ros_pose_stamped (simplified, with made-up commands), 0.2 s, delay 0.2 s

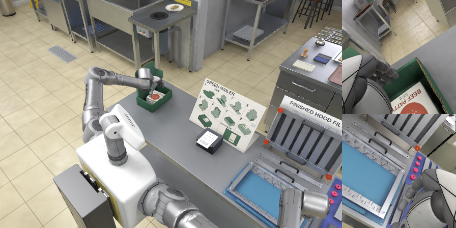R 470 -564 223, -21 0 -98, 98 0 -21, 11, tips 16 31 122, 18 70 124, 7 47 80, -11 43 71. L 732 568 88, 1 5 -100, -97 -23 -2, 104, tips 8 14 131, 25 -116 133, 6 -116 133, -11 -117 129. Base. Camera -224 -568 1245, 51 53 -68, 72 -70 -1
right_pose: {position: {x: 0.4697, y: -0.5636, z: 0.2226}, orientation: {x: -0.705, y: -0.701, z: 0.074, w: 0.076}}
right_gripper: {position: 0.0112}
right_thumb: {thumb_x: 0.0165, thumb_y: 0.0312, thumb_z: 0.1223}
right_index: {index_x: 0.0183, index_y: 0.0703, index_z: 0.1238}
right_middle: {middle_x: 0.0070, middle_y: 0.0468, middle_z: 0.0803}
right_ring: {ring_x: -0.0107, ring_y: 0.0434, ring_z: 0.0714}
left_pose: {position: {x: 0.7317, y: 0.5675, z: 0.0882}, orientation: {x: -0.784, y: 0.620, z: 0.012, w: 0.023}}
left_gripper: {position: 0.1037}
left_thumb: {thumb_x: 0.0084, thumb_y: 0.0136, thumb_z: 0.1308}
left_index: {index_x: 0.0253, index_y: -0.1160, index_z: 0.1326}
left_middle: {middle_x: 0.0062, middle_y: -0.1162, middle_z: 0.1334}
left_ring: {ring_x: -0.0113, ring_y: -0.1169, ring_z: 0.1292}
base: {forward: 0.0000, left: 0.0000, turn_left: 0.000}

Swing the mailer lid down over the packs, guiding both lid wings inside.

right_pose: {position: {x: 0.4700, y: -0.5638, z: 0.2224}, orientation: {x: -0.705, y: -0.701, z: 0.074, w: 0.076}}
right_thumb: {thumb_x: 0.0165, thumb_y: 0.0307, thumb_z: 0.1229}
right_middle: {middle_x: 0.0070, middle_y: 0.0468, middle_z: 0.0809}
right_ring: {ring_x: -0.0107, ring_y: 0.0436, ring_z: 0.0719}
left_pose: {position: {x: 0.7327, y: 0.5055, z: 0.1203}, orientation: {x: -0.785, y: 0.620, z: 0.003, w: 0.014}}
left_thumb: {thumb_x: 0.0082, thumb_y: 0.0138, thumb_z: 0.1312}
left_index: {index_x: 0.0253, index_y: -0.1161, index_z: 0.1325}
left_middle: {middle_x: 0.0062, middle_y: -0.1161, middle_z: 0.1334}
left_ring: {ring_x: -0.0113, ring_y: -0.1170, ring_z: 0.1292}
base: {forward: 0.0002, left: -0.0002, turn_left: 0.000}
